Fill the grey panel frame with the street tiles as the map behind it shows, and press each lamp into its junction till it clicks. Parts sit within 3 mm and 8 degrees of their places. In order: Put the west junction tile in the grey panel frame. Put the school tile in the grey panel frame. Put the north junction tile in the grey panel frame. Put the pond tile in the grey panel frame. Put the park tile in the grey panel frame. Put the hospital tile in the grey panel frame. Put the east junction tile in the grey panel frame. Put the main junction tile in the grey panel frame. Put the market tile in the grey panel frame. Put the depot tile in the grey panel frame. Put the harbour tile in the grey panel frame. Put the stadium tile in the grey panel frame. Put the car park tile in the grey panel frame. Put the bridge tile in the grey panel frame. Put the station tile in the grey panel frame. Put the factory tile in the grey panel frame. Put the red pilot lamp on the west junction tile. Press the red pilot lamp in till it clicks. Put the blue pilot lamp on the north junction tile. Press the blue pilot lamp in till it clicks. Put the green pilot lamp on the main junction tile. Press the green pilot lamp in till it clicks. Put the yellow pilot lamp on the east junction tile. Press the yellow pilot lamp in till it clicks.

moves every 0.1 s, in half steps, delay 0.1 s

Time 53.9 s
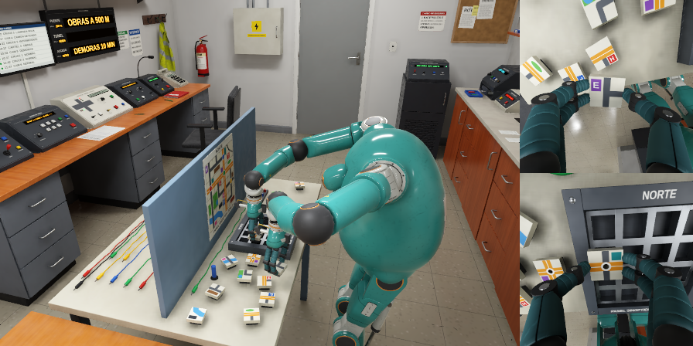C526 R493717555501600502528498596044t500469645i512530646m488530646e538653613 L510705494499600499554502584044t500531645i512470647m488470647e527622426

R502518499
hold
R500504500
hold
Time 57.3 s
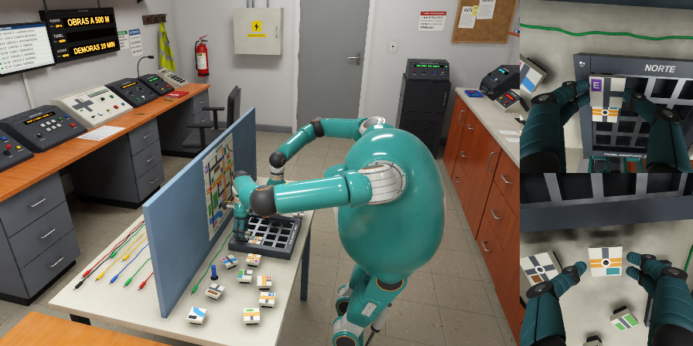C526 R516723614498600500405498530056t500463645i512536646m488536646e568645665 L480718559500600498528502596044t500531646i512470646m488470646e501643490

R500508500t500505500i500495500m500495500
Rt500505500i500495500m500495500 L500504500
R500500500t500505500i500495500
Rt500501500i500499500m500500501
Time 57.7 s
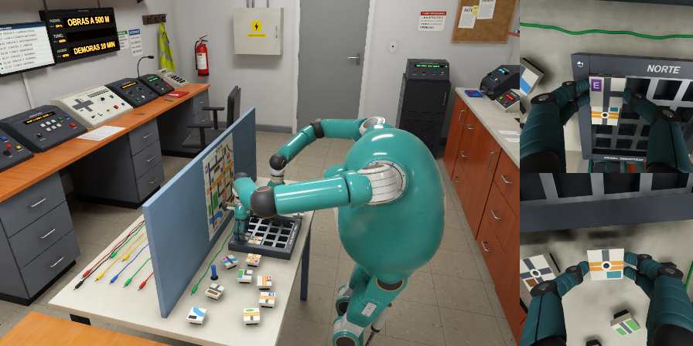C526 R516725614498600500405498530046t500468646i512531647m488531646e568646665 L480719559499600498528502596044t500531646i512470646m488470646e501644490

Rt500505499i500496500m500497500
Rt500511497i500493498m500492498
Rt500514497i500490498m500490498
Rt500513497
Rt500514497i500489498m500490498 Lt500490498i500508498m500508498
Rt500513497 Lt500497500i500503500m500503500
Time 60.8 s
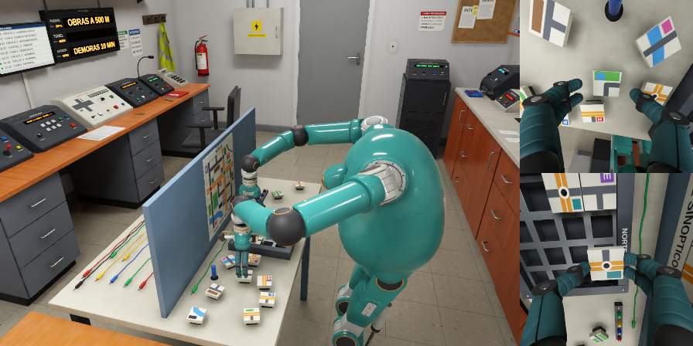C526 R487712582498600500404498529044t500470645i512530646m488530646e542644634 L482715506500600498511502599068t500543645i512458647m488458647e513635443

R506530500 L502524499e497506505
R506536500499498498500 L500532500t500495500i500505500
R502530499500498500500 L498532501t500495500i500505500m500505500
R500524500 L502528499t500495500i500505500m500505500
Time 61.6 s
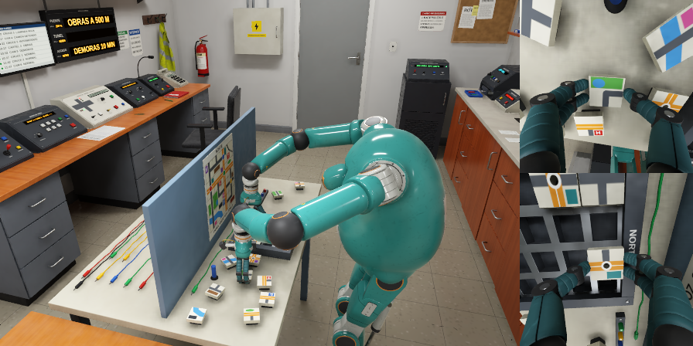C526 R488720582498600500404498527044t500469645i512530646m488530646e542648633 L483724506500600498512502599048t500533646i512468647m488467647e512638444

Lt500499500i500501500m500501500
Lt500494499i500504499m500504499
Lt500489497i500508498m500508498
Lt500485496i500511497m500511497
Lt500486496
Rt500510498i500492499m500492499 L498494501i500511497m500511497
R500504500t500503500i500497500m500497500 L498470501500498500500m500511498
Rt500499500i500501500m500501500 L502446508500492500500i500511498
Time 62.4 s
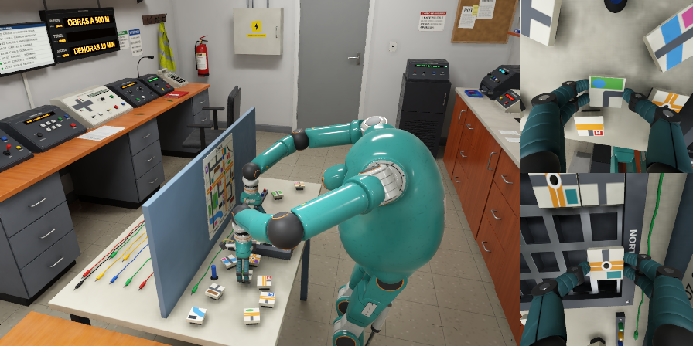C526 R488720582498600501404498527044t500469645i512530646m488530646e542648633 L483723506500600498511502599044t500531645i512470647m488470647e512638444

Rt500498500i500503500m500503500 L514436535500470500500
R500500500t500498499i500504500m500504500 L528442569500448500500
R500488500t500497499i500505500m500505500 L539462601500432500500
R502472506499502498500t500490499i500512500m500512500 L548486617500422500500e462516584
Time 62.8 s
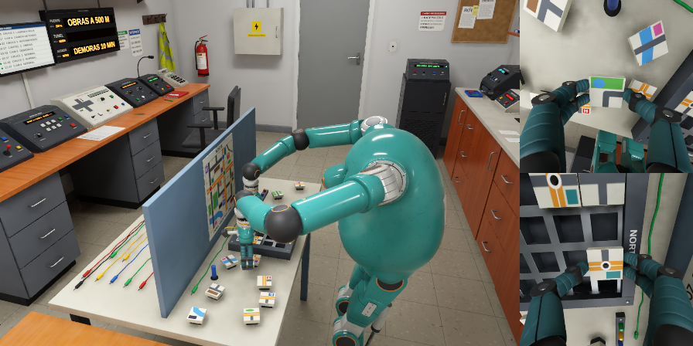C526 R488720582498600501404498527048t500466646i512532646m488532646e542648633 L486711514500600499490501600044t500531645i512470647m488470647e511634446

R512466528500516500500t500491500i500509500m500509500 L552498623500416500500e463522598
R525470557500532500500 L553500620500416500500e470524604
R540484590499542498500 L554502622500416500500
R549496615499548498500 L551500619500418500500
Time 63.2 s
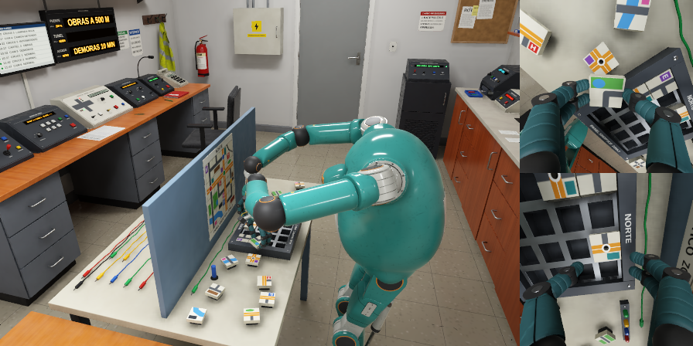C526 R491714588498600501408498538067t500458645i512541646m488541646e545645640 L497709539501600499437501577044t500531645i512470647m488470647e503638466

R554502624500550500500 L544500604500428500500
R555502626500550500500 L536502581500442500500
R556500623499550498500 L522506548500464500500
R556500623499552498500 L509510523502482499500
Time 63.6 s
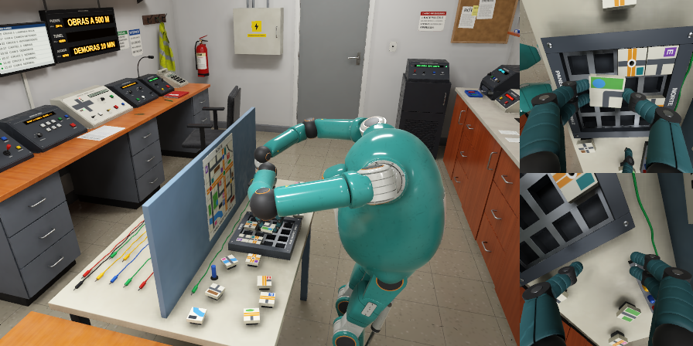C526 R502714614498600501427498569068t500457645i512542646m488542646e560643659 L506710561502600499406502535044t500531645i512470647m488470647e501643487

R554502624500552500500
R552502623500550500500
R547504607500542500500 L500500500
R537504585500534500500
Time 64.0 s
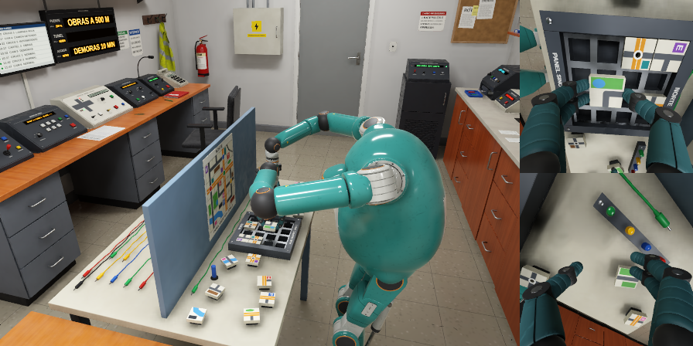C526 R514714640499600501458499591068t500457645i512542646m488542646e579639673 L507711564502600500404502528044t500531645i512470647m488470647e502645490

R524508554501522498500
R512510526501510498500
hold
R501502502500500500500
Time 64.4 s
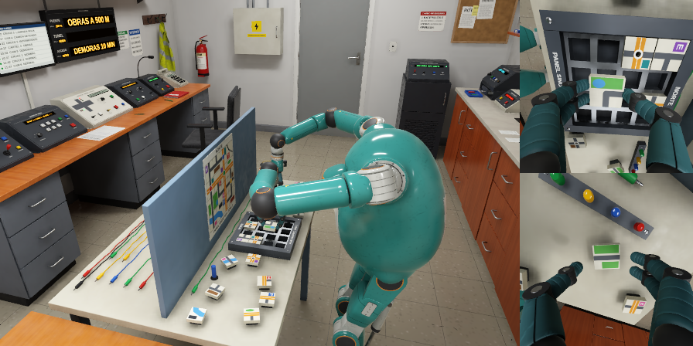C526 R519716653500600501475499597068t500457645i512542646m488542646e587637677 L508711564502600500404502528044t500531645i512470647m488470647e502645490

hold
hold
L500500500498500501500
hold
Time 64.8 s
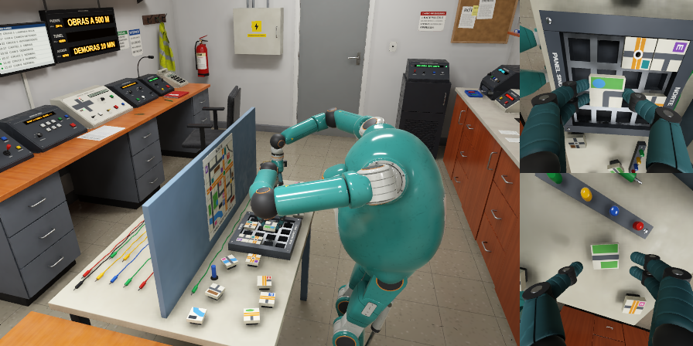C526 R519716653500600501475499597068t500457645i512542646m488542646e588637677 L508711564502600500404502528044t500531645i512470647m488470647e502645490

hold
R499512498t500505500i500495500m500495500 L501518498
R501524498 L501534498
R504534499t500505500i500495500m500495500 L501540498
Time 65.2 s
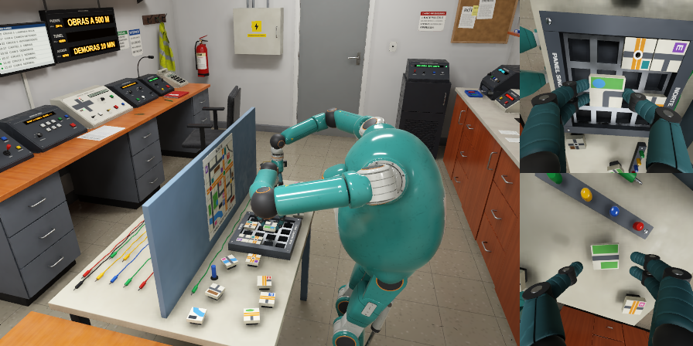C526 R519717653500600501475499597067t500458645i512541646m488541646e587638677 L508712564502600499404502528044t500531645i512470647m488470647e502645490

R502534499t500505500i500495500m500495500 L499534498
R502528499t500505500i500495500m500495500 L502530499
R500518500t500505500i500495500m500495500 L502524499
R500510500t500505500i500495500m500495500 L500514500
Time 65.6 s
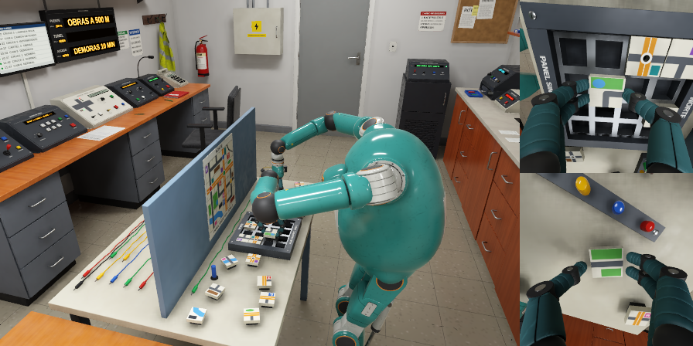C526 R520723653500600501475499597054t500464645i512535646m488535646e587641676 L508720564502600499404502528044t500531645i512470647m488470647e503649490

Rt500504500i500495500m500495500 L500504500
Rt500505500i500495500m500495500
Rt500501500i500500501m500500501
Rt500505499i500497499m500497499
Rt500510497i500493498m500493498
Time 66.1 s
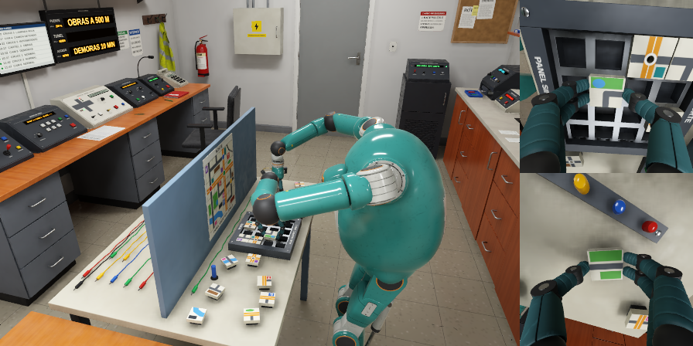C526 R520725653500600501475499597047t500468646i512532647m488531647e587642676 L508722564502600499404502528044t500531645i512470647m488470647e503651490

Rt500514497i500490498m500490498
Rt500513497
R500494500t500513497i500490498m500490498 Lt500490497i500509498m500508498
R500472500500502500500i500489498m500489498 L500502500t500496500i500503500m500503500
R498446494500506500500 Lt500501500i500499500m500499500
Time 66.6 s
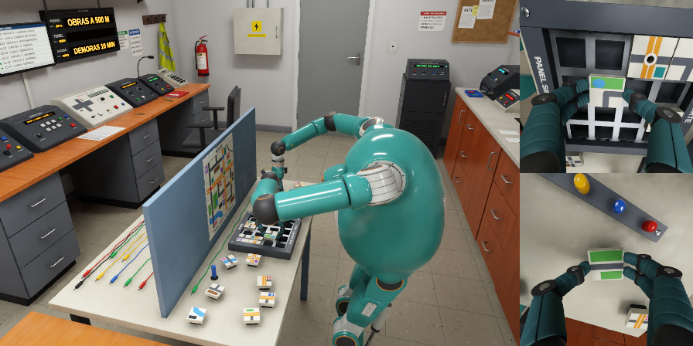C526 R520724653500600501475499597044t500470645i512531646m488531646e587641676 L508722564502600499404502528044t500531645i512470647m488470647e503651490

R495428468500524500500 L500500500t500502500i500498500m500498500
R490430436500542500500 L500496500t500503500i500496500m500496500
R485456402500560500500 L500482500t500504500i500496500m500496500
R482486378499572498500 L499466496t500510500i500490500m500490500
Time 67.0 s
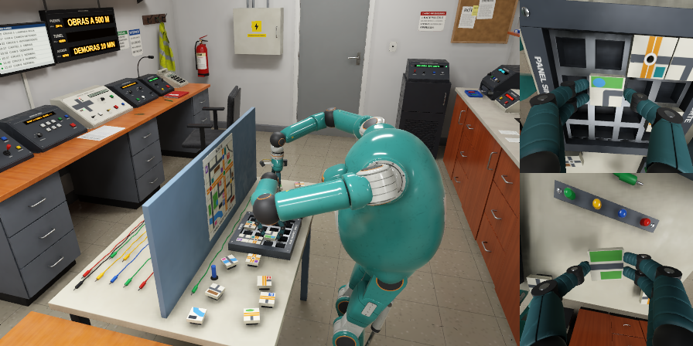C526 R518710644500600502497498600044t500470645i512530646m488530646e586636676 L508721564502600499404502528050t500534645i512467647m488467647e503650490

R481500368499576498500 L496460478500494500500
R481500368500578500500 L493466454500488500500
R483500368500578500500 L490480420500486500500
R481500368500578500500 L488494393500488500500m500499500
